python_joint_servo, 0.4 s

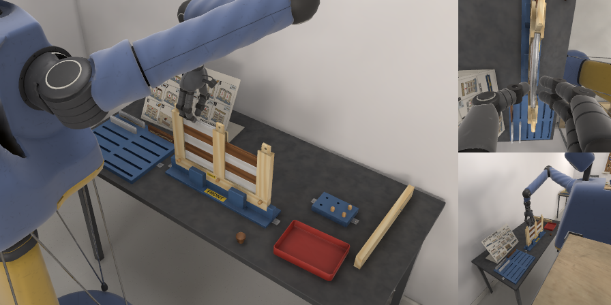R joints 110 34 -120 126 -66 7 -2, 583 -145 294, -8 -1 -100, -100 0 8, 16, tips 0 -20 177, 15 19 178, -15 19 178. Torso joints 811. Base. Camera -508 -1116 1331, 61 46 -64, 60 -80 0
arm.servo_j([1.923, 0.595, -2.097, 2.194, -1.157, 0.127, -0.037])
arm.gripper.move(0.016)
arm.move_thumb(0.000, -0.020, 0.177)
arm.move_index(0.015, 0.019, 0.178)
arm.move_middle(-0.015, 0.019, 0.178)
torso.move(0.811)
base.move(0.000, 0.000, 0.000)

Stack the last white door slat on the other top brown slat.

arm.servo_j([2.006, 0.556, -2.031, 2.192, -1.189, 0.253, 0.013])
arm.move_thumb(0.000, -0.019, 0.177)
